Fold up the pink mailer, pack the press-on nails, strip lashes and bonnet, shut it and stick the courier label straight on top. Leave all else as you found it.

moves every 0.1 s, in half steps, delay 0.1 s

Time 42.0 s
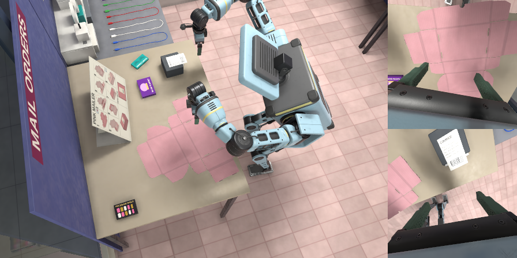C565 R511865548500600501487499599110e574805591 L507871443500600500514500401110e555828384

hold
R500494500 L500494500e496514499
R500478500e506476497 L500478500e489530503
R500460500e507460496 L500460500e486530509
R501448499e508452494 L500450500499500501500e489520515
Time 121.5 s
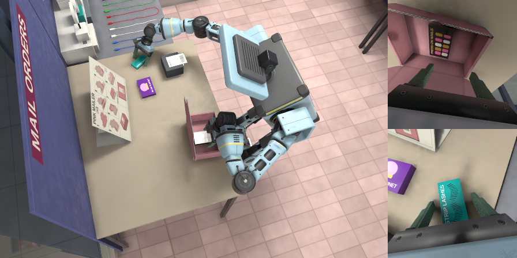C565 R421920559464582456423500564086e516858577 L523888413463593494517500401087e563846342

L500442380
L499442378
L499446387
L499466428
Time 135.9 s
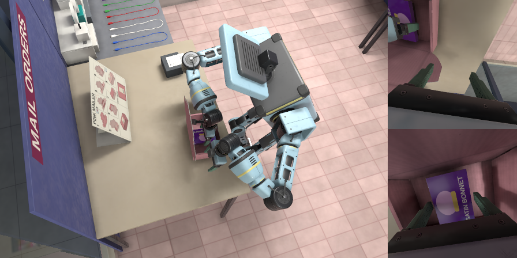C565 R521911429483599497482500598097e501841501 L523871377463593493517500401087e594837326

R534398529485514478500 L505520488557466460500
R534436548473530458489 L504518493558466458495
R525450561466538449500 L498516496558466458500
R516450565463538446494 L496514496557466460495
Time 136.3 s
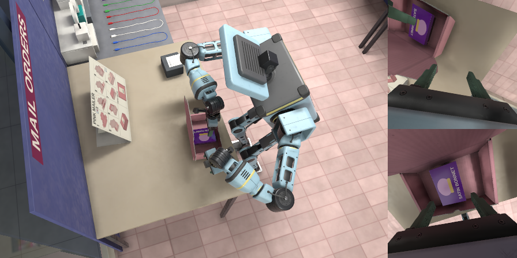C565 R527892435497599488494512599086e498834512 L525875375487596525543528414073e596841325

R506448563463538446500 L496512496557466460500
R496446562464538445494 L491512497558466458496
R485446560464538445500e541540653 L489510500557466460500e496524504
R475446556463538446494 L485508502557466460495e496526504
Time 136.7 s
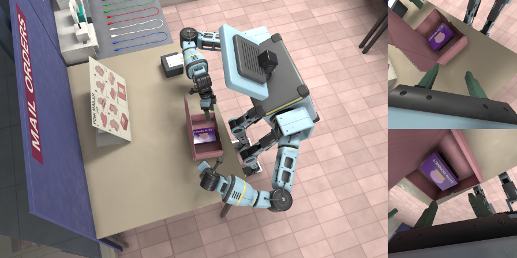C565 R529881448526587459530533589074e499844545 L523878374503578562572541445064e596846326

R465446549463538446500 L480506504557466460500e495532506
R458446542463538446494 L477508504558468461496e493538507
R446446534463538446500 L472506504559466460500
R437446526463538446494 L468506505558466458496
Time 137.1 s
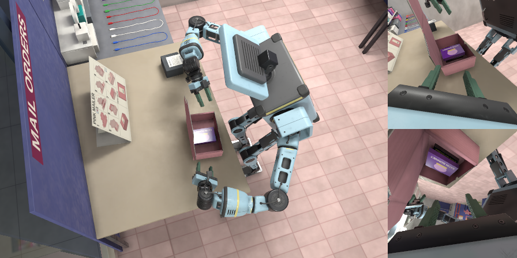C565 R522869459539559429567535566062e511851572 L519879375502544590593532482055e595853327

R430450514463538446500 L463506507557466460500
R424452503463538446495 L465506505553468464500
R415456489463538446500 L477504504535480478500
R414462480464536450500e511560485 L492500500514494491500
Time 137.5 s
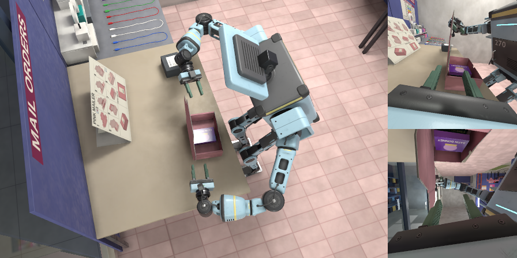C565 R508858462532522408592517536051e521858582 L512881376485505599599504515051e595862329

R446478485478524468500e507550484
R479494494491510486500
R497498500
R500500500
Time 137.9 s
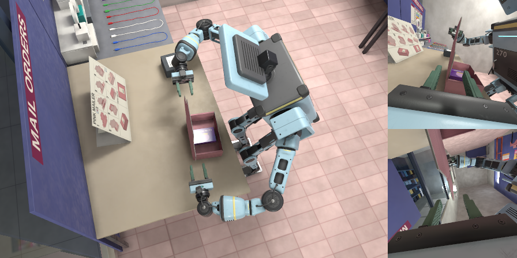C565 R496853459518500402598498518051e522866580 L511881376483500598598499517051e595863329

R500502497500500500492 L499500507500500500493
R501504482 L489500544
R500504467499502501484 L480502583499500499489e482506508
R502504463 L481502597e478506509
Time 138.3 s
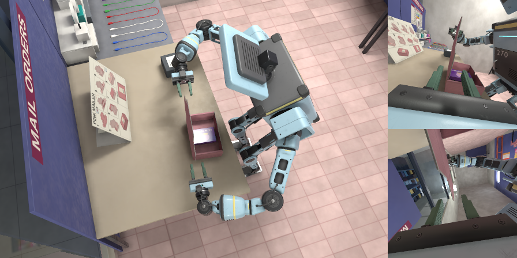C565 R496853458518500402598498518043e521867579 L510881380483500598598499517044e594864330

R503502467500500500491 L485500587500500500491e481508509
R505500474 L488500574
R505500483501500501475 L489500558500500500475
R505500491 L496500534
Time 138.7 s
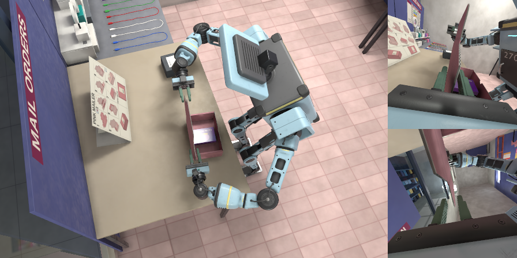C565 R497854451518500402598499518025e518868574 L506881399483500599599499517025e590866332

R504500498 L500500511500500503500
R506500500499500501500
R503500500 L501500501
hold
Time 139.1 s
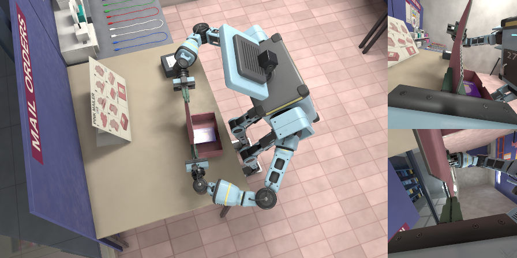C565 R498854450517500401599500517002e517867574 L506881403483500599599500517003e589867333

hold
R510502501495500526500
R520504502491500557500
R527510503486500580500
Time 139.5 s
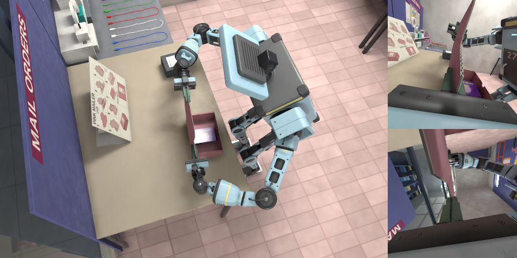C565 R499854450517500401598513517002e518868574 L506881403483500599599500517003e589867333

R527514503485500590500
R523518502486500583500e518530501
R516518501488500568500
R513518501491500560500
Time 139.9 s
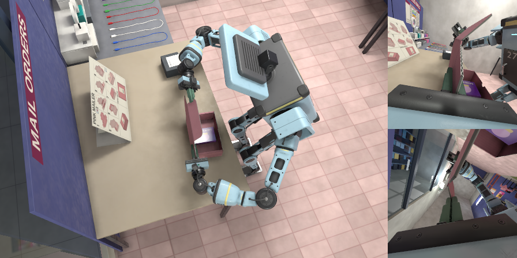C565 R504856451517499401574567512002e522874575 L506881403483500599599500517003e589867333

R511520500491500563500
R510528501487500581500
R508534500484500600500
R503538500484500605500e528548485
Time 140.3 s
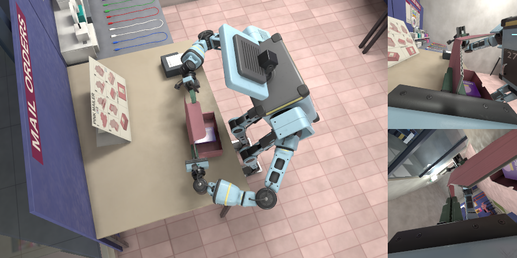C565 R507861451517499402529596504002e526882574 L506881403483500598598500517003e589867333

R497538497484502602500e525542482
R491534497484502597500
R489528498486502585500
R487520496490502567500
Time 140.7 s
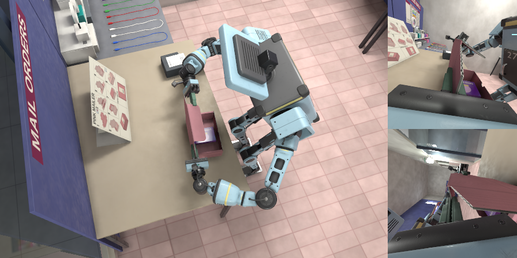C565 R507868451518499402459591492002e532892569 L506881403483500599599500517003e589867333

R490512496493502543500
R499502499499502507500
R506490500506502470500
R510480501511502439500
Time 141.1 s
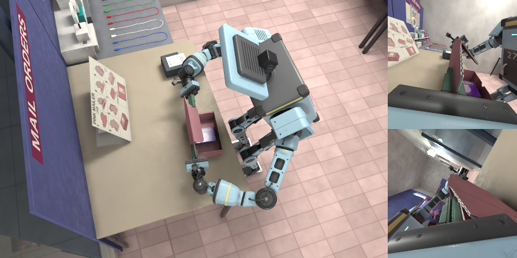C565 R506870451518500402442581490002e534896566 L506881403483500599599500517003e589867333

R510472501513500419514e478460526
R506470503515500413500
R500472508514500417523
R494478530512500432500
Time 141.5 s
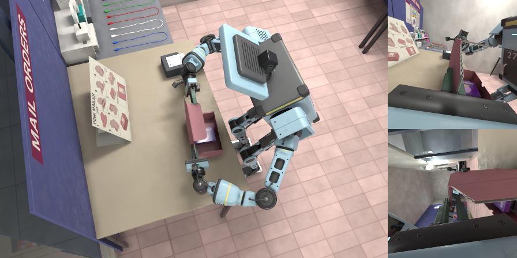C565 R507864452517500402496600500023e530888571 L506881403483500599599500517003e589867333

R492484547508500450500
R493490537503500473500
hold
R500500500
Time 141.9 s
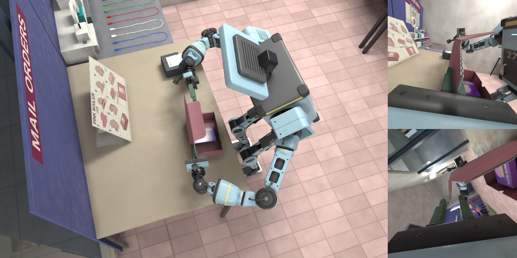C565 R506861459517500401527596505031e531882578 L506881403483500599599500517003e589867333

R501498499500500500500
hold
R500500500
R497500509501500496494
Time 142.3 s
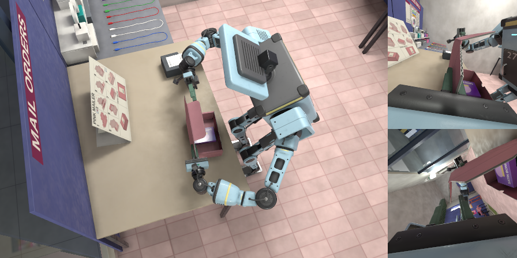C565 R506861459517500401527596505031e531882578 L506881403483500599599500517003e589867333

R486492547505500472500
R475486586511500444493
R470498587513498427500
R470516568514498417496e527478533
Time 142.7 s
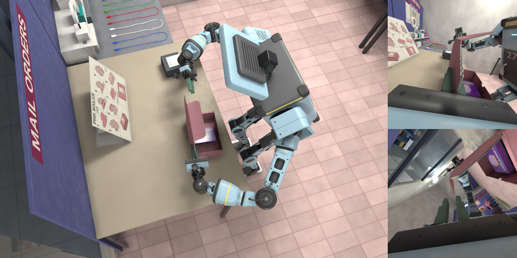C565 R502859471517501401552585510018e535877585 L506881403483500599599500517003e589867333

R463538537512502410500e519510506
R454556511512508408500e508532486
R442578489511512409500e493538472
R435590470511512415500
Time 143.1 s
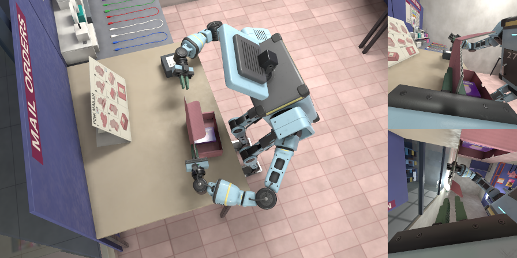C565 R494869477514499401594533513014e539877588 L506881403483500599599500517003e589867333

R468560440508502447500
R507524419504492479512
R529504440501490496500
R533500479501492501528
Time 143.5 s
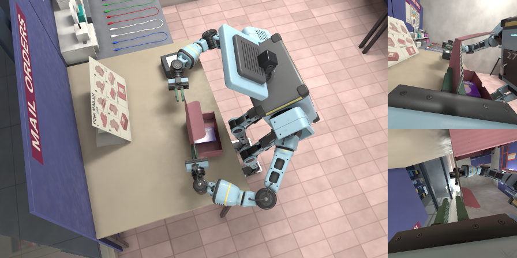C565 R489879464514499401599499514024e532884578 L506881403483500599599500517003e589867333

R535500497
R538500494500498500517
R535500483
R529500469
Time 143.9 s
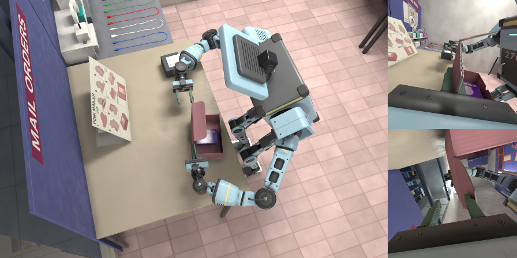C565 R497879463517500401599500517056e533885578 L506881403485500599599500515004e588867333

R523500458
R517500453500500500485
R510500452
R503500453500500500476
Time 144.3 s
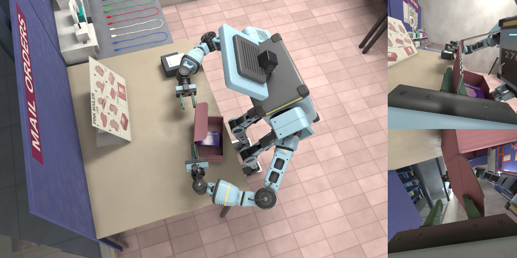C565 R501880454517500401599499517041e531887575 L506881403485500599599500515005e588867333

R496498461
R490498469500500500474
R489500482
R490500490
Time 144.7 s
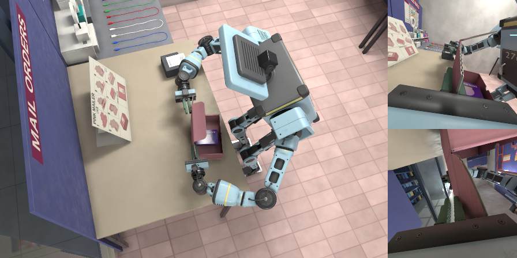C565 R499879447518500402598500518002e527888568 L506881402484500599599500516003e589867333

hold
hold
hold
R488500522499502501510
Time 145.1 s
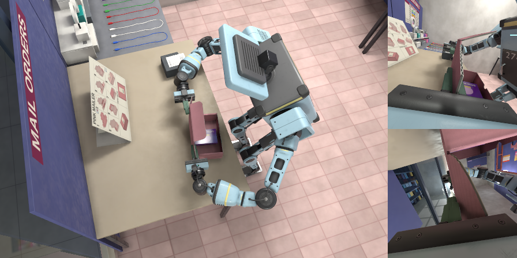C565 R498879447518500402598500518000e526888567 L506881402484500599599500516003e589867333

R476500546499502501531e514488529
R468500558
R464498556500504500540
R459500550500506500540
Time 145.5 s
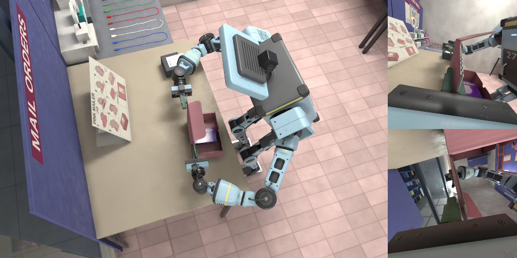C565 R493879456517500401599500517000e528886572 L506881403483500599599500517003e589867333

R458500542500506500540
R473500526500504500540
R490500510500502500533
R500500500500500500500
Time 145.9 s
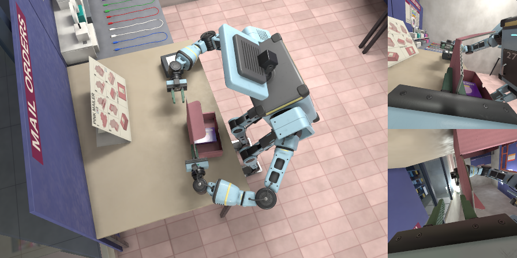C565 R486879463513500401599500513045e530885575 L506881403483500599599500517003e589867333

hold
hold
hold
R499500507500498500514
R500500514500496500500
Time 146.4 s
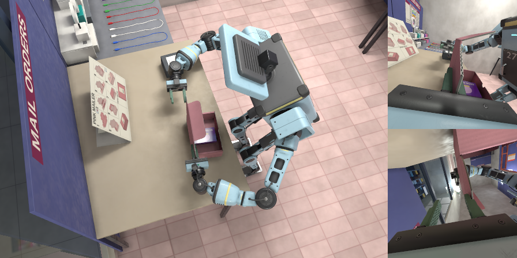C565 R487879463514500401599500514056e530885575 L506881403483500599599500517003e589867333

R516502512
R533502509
R541500503
R544500500
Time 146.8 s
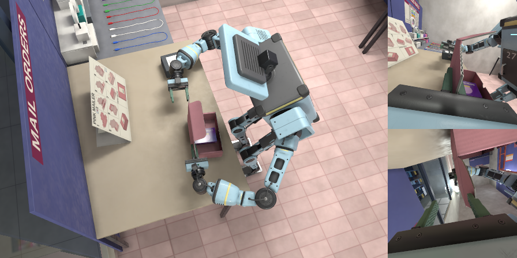C565 R490880466515500401599500515070e532884577 L506881403484500599599500516003e588867333

R542500493
R536500487
R522500491
hold
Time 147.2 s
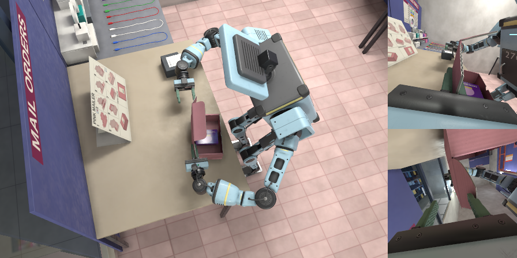C565 R498879465515500401599500515070e535884581 L506881403485500599599500515004e588867333

hold
hold
R512500492
R525500485
R523500475
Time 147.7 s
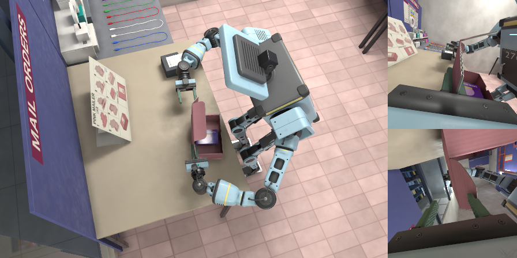C565 R500879464515500401599500515070e536884581 L506881403485500599599500515004e588867333

R513500468500500500496
R502500463
R497500459500500500484
R493500458
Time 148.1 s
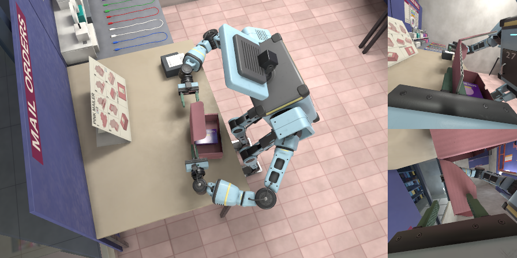C565 R503879458516500401599500516066e534886578 L506881403484500599599500516003e588867333

R491500456500500500474
R492500462
R490500469500500500463
R489500479
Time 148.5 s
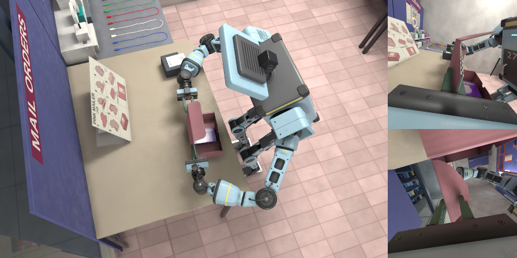C565 R501879449516500401599500516027e529888571 L506881403482500598598500518003e589867333

R493500490
R494500497
R497500497500502500500
hold
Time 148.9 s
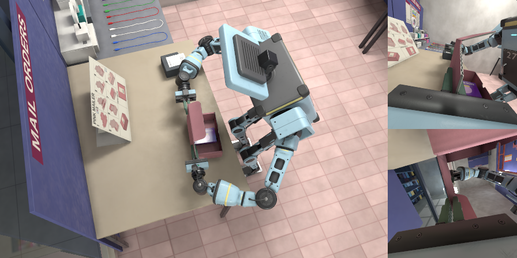C565 R500879447517500401599500517006e527888568 L506881402483500599599500517003e589867333

hold
L500500506500500500513
hold
hold
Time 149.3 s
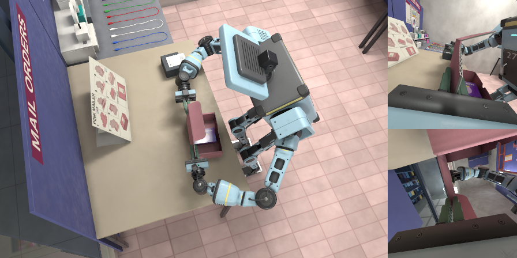C565 R500879447516500401599500516005e527888568 L506881403483500599599500517015e589867333

hold
L501500493500500500506
L504500455500502500500
L508500409500504500507
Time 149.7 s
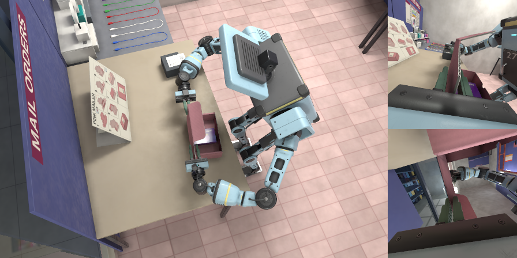C565 R500879447516500401599500516005e527888568 L506881402483500599599500517022e589867333

L513500384
L509500385500500500519e505482491
L470494423500494500500
L434490471500488500523
